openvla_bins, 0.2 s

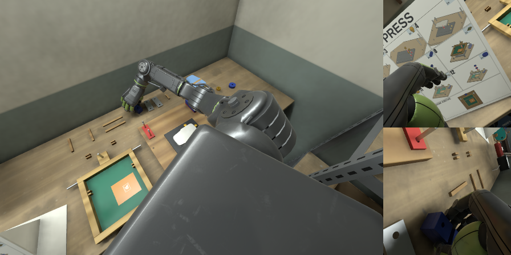R -295 -105 735, -33 35 88, -48 73 -48, 26, tips 16 26 124, 21 67 125, 4 67 125, -13 66 122, -28 65 109. L -454 393 240, 1 54 84, 54 71 -46, 96, tips 15 12 123, 21 -106 124, 4 -106 125, -13 -107 122, -28 -104 102. Base. Head -57 57. Camera 1383, 0 -54 -84

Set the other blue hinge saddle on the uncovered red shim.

128 128 128 128 128 128 28 128 130 128 127 126 128 128 127 128 128 128 128 128 128 128 128 128 128 128 128 128 255 128 128 128 128 128 128 128 128 128 128 128 128 128 128 128 128 128 128 128 128
